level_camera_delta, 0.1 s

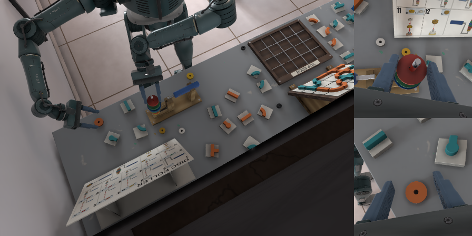R -379 927 332, 70 71 4, 5 1 -100, 60. L -116 810 370, 14 71 -69, -98 0 -20, 44. Base. Camera 981, -2 94 34, 100 2 0

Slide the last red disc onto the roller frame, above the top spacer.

L499511500500500500489 B500500500
